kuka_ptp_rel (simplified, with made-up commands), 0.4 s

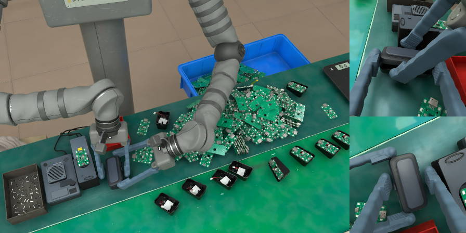R joints 57 23 -85 111 74 -115 -50, 479 -43 32, 38 -6 -92, -13 -99 1, 58. L joints 26 28 -44 89 -102 67 -91, 477 -21 35, -1 -91 -42, -100 1 0, 91. Camera 940 1 940, -55 16 -82, 24 97 3

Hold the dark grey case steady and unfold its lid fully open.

R: PTP_REL {A1 5.38, A2 -8.93, A3 -7.35, A4 -5.89, A5 15.70, A6 -20.98, A7 15.17}
R: GRIP(52.0)
L: PTP_REL {A1 0.00, A2 -0.01, A3 -0.02, A4 0.04, A5 -0.05, A6 -0.02, A7 0.06}
L: GRIP(89.0)
